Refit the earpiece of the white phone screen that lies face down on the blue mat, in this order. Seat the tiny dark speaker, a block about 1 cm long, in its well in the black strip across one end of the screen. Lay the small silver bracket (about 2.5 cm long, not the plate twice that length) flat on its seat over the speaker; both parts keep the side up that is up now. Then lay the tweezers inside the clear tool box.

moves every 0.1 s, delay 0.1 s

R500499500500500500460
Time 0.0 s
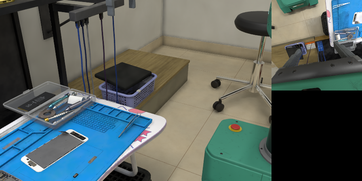C527 R490550478501600500450500414110e524435470

R500501494500500501460
R498505485499500502460
R494509474498500503464
R490514463498500505500
R489516455498500506500
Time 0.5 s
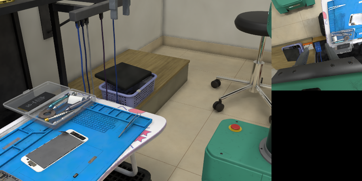C527 R487556465495600498450496414038e522438464

R489517451497500507500
R488518450496500507500
R488518450496500507500
R488519450496500507500
R488518450496500507500
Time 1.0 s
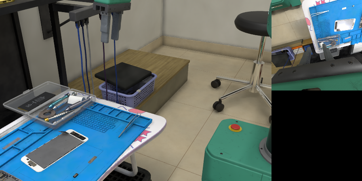C527 R481565441485599493451486414038e518446447

R488519449496500507500
R488518449497500508500
R488518450497499508500
R487517450496500508500
R488519450496500507500
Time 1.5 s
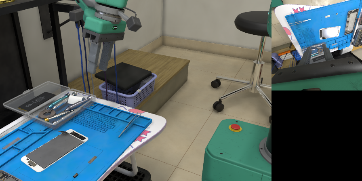C527 R474577414473596488453476415038e514457429

R488520451496500508500
R490520457498500506500
R493518466502500502500
R494516471504500500500
R493513474505501500500
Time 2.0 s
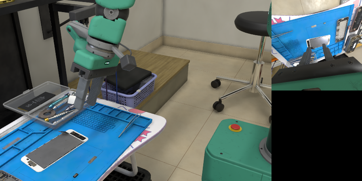C527 R468588392468594489454475415038e512469407

R495512479505501499500
R498512482505501498500
R497511482504501498500e503518483
R498512481504501498500e499518487
R498514480506500497500e498522489
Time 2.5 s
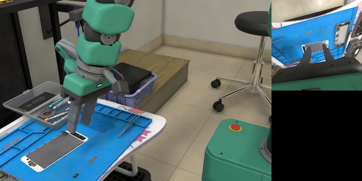C527 R467594383471596498452484414038e516479393

R496519475508501496500e494529485
R495523471509502496500e489534478
R496520477508501497500
R497511486505501498500
R498503493
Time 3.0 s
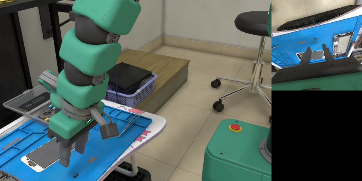C527 R465604371478597513450500414038e512494385

hold
R500499500
hold
R500499500
hold
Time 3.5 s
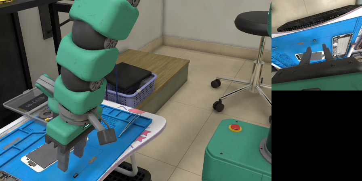C527 R465605371478597513450500414038e512495385

hold
hold
hold
hold
R500498500
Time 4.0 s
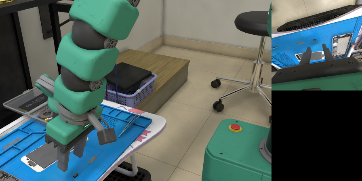C527 R465605371478597513450500414038e512495385

hold
R501498499
hold
hold
R501508502500500500482
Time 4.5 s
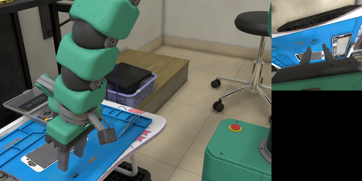C527 R465605371478597513450500414038e512494385

R502517502500501500500
R503520502
R503517502500501501500
R502509501
R501502500
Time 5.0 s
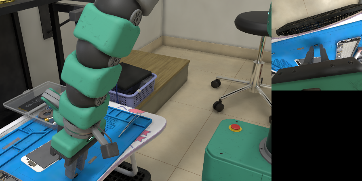C527 R466613372478597513448500414020e511502385

hold
hold
hold
hold
R500499500
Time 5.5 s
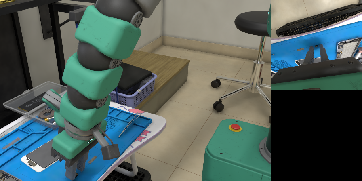C527 R466613372478597513448500414020e511502385

R499500500
R499501501500501500500
R500502501
R500502501
R499501501
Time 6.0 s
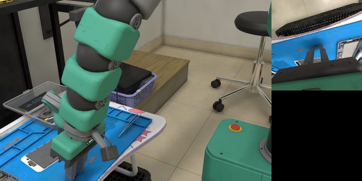C527 R465614372478597513448500415020e511503386

R499501502
R500501502
R500502502
R499501501
R500499500
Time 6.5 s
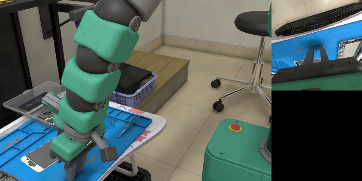C527 R465615373478597513448500415020e510504386

hold
hold
hold
hold
hold
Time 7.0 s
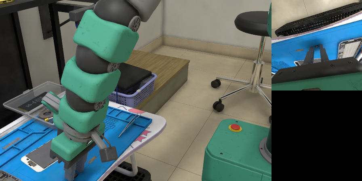C527 R465615373478597513448500415020e511504386

R501499500500500500497
hold
hold
R500499499500500500497
hold
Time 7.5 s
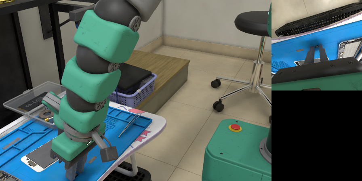C527 R465615373478597514448500415014e511504386

R500499500500500500497
hold
R500499500500500500497
R500499500
hold
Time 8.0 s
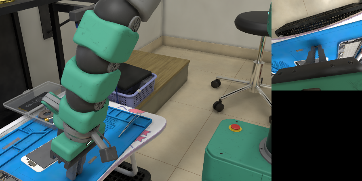C527 R465615372478597513448500415011e511504386

hold
hold
hold
R500498500
R500496500
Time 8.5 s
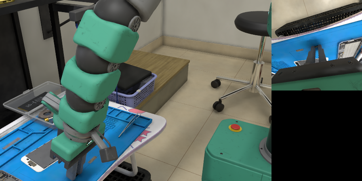C527 R465615373478597513448500415011e510504386

R500493500500499500500
R500487500500492501500
R499481501500484503500
R496476508499476505500
R495476518499471505500
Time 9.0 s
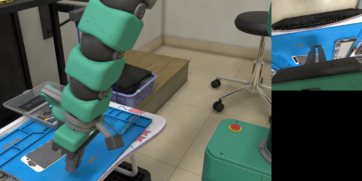C527 R465608374471596507468498405011e513495388

R494482522499474504500
R495490520499481503500
R496494519499484502500
R495493519500484502500
R496495517500486502500
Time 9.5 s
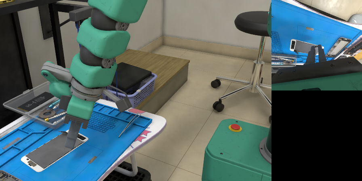C527 R462602385466594493506495400011e510486398

R498497513501488501500
R500499511502489500500
R498498510502489500500
R498498510502489500500
R498499510502489500500e500502517
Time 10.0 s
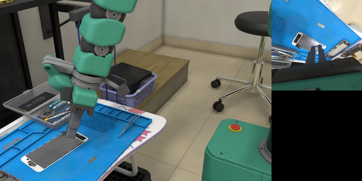C527 R461601392468594486530496405011e507484409

R498500512502488500500e499504516
R498501516503484499500e501504520
R498501520503480498500e499507521
R498502522504477498500
R499505522505473497500
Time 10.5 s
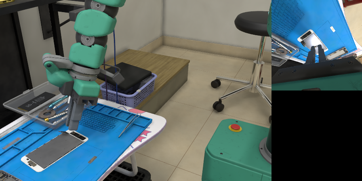C527 R460603401477595481561499421011e506487420

R498509521505470497500
R498513516504479498500
R500515509502491500500
R500510504
hold
